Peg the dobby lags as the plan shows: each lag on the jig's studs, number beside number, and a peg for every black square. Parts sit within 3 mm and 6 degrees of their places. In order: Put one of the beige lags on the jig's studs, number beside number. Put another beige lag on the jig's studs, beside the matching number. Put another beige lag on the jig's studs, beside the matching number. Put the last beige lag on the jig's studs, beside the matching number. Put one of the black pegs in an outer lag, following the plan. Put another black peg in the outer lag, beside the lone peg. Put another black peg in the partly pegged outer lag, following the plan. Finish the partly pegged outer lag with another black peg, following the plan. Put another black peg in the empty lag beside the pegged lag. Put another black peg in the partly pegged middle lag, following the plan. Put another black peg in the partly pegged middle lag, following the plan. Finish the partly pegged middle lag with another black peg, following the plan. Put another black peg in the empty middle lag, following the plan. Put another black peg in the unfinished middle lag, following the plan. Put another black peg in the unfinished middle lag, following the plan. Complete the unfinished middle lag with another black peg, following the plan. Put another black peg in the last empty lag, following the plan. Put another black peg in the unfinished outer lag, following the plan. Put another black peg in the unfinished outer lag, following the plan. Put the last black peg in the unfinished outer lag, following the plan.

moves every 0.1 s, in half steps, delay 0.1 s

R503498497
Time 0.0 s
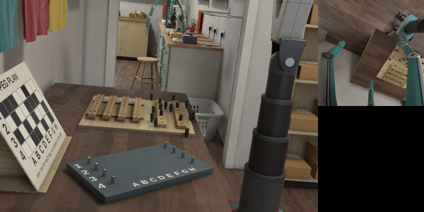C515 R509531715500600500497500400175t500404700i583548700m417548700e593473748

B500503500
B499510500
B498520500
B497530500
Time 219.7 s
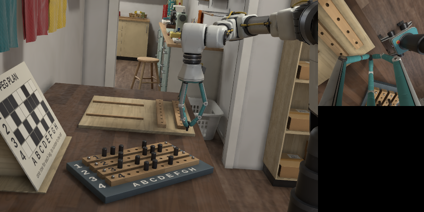C515 R531595558504600499545498411008t500488699i509505699m492505699e574519637

R482434416502516501500e421482460
R475458387502520501500
R472478366502522501500
R475490353502522501500
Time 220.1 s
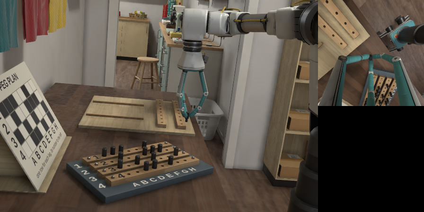C515 R527587544503600500536499407008t500488699i509505699m492505699e559518628

R480496347500524503500
R486498346500524503500
R492498346499524504500
R496498344499524504500
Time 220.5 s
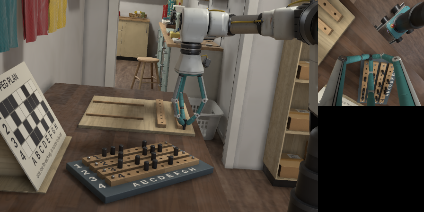C515 R524587520502600500524500403008t500488699i509505699m492505699e541521609

R500500348499522504500e421510373
R502502355500522503500
R504510378500518503500
R504522409
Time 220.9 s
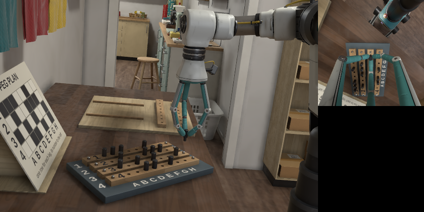C515 R524587498501600501512500401008t500488699i509505699m492505699e529522588

R504528446499508502500
R503526471
R502520488
R502514494499500502500
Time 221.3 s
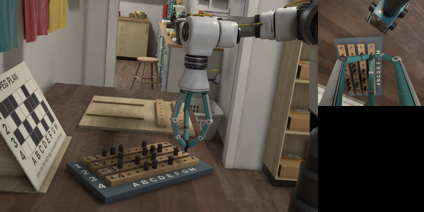C515 R525591491501600500509500400008t500488699i509505699m492505699e527525582

R503508497
hold
hold
hold
R503508497
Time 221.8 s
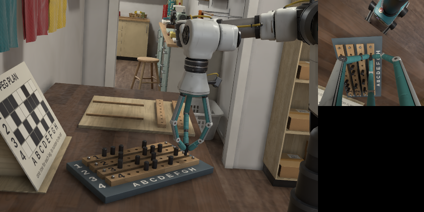C515 R525593491500600500509500400008t500488699i509505699m492505699e528526582

R504518498
R504526498
R503526497
R501524498
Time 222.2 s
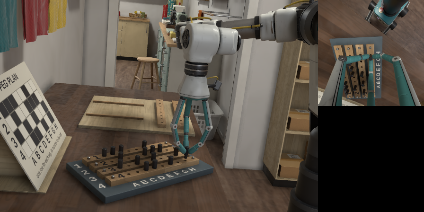C515 R525596491500600500509500400008t500488699i509505699m492505699e528528582

R503522497t500504499i494496498m506496498
R503516497t500501499i498499499m502499499
Rt500499500i501500500m499500500
Rt500499500i501501500m499501500
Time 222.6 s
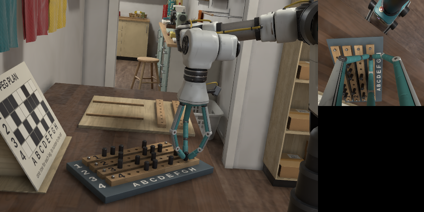C515 R525599491500600500509500400010t500487699i510506699m491505700e529530582

R501500498t500498500i501501500m499501500
Rt500498500i502501500m498501500
Rt500497500i502501500m498501500
Rt500498500i503502500m496503500
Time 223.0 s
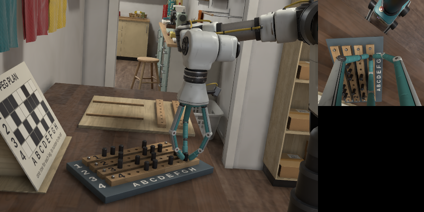C515 R525599491500600500509500400015t500484699i512507700m489506700e529530582

hold
Rt500500501i502501500
hold
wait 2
R501482498
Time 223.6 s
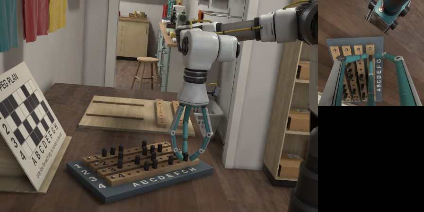C515 R525599491500600500509500400020t500483700i514508700m486509700e529530582

R501462498t500498500i502501500m498501500
R503428497t500492500i507504500m493504500
R506402500t500487500i511507500m489506500
R515378504t500484500i514508500m486508500
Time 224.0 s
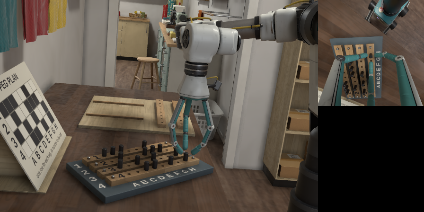C515 R525591491500600500509500400035t500476700i521512700m480512700e528526582

R524366512t500483500i515509500m485508500
R536368520t500483500i516509500m484509500e498398521
R545380525t500483500i516509500m484509500e504386527
R543406523t500483500i516509500m484509500e506404526
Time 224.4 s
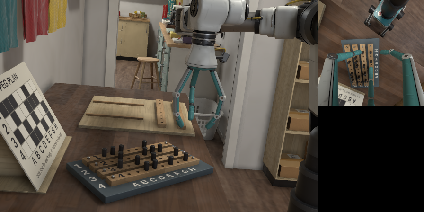C515 R529571493499600499509499400079t500453700i540523700m460523700e527511584

R536432520t500483500i515509500m485509500e509434521
R522460511t500483500i515509500m485509500
Rt500483500i515509500m485509500
Rt500483499i515509499m485509499
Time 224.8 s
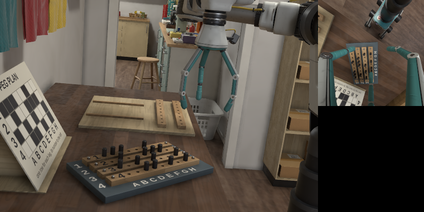C515 R533563496500600500509500400125t500431700i559534700m441534700e527503587

R504496498t500483499i515509499m485509499
Rt500483500i515508500m485509500
Rt500484500i515508500m485508500
Ri509505500
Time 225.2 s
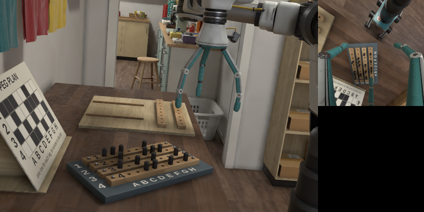C515 R533563496500600500509500400171t500408700i580546700m421546700e527503587

hold
hold
hold
hold
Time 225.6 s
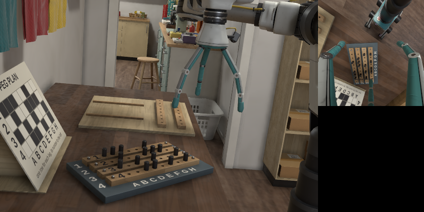C515 R533563496500600500509500400175t500403699i583548699m416548700e527503587

hold
hold
hold
hold
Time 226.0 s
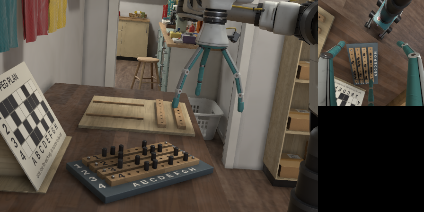C515 R533563496500600500509500400175t500403699i583548699m416548700e527503587

done
